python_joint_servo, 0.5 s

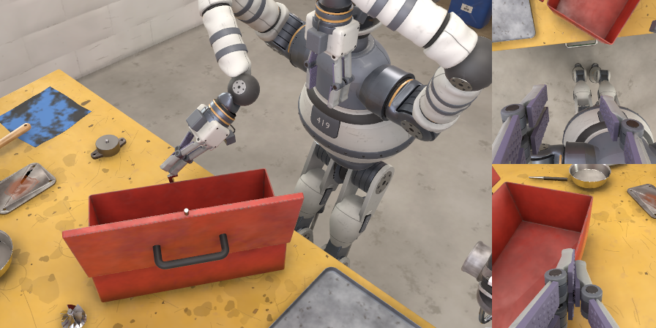R joints 149 12 51 115 -107 -66 118, 479 -92 167, 76 -19 -62, -25 -97 0, 0. L joints 164 28 79 85 -34 -113 64, 251 125 385, 0 0 -100, 0 -100 0, 56. Torso joints 433. Camera 897 638 993, -47 -53 -71, -75 66 -1
right.servo_j([2.593, 0.206, 0.882, 2.008, -1.871, -1.154, 2.060])
right.gripper.move(0.000)
left.servo_j([2.863, 0.483, 1.373, 1.483, -0.588, -1.975, 1.112])
left.gripper.move(0.056)
torso.move(0.433)

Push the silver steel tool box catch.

right.servo_j([2.578, 0.233, 0.877, 1.986, -1.868, -1.141, 2.013])
right.gripper.move(0.001)
left.servo_j([2.878, 0.483, 1.379, 1.478, -0.585, -1.982, 1.116])
torso.move(0.432)
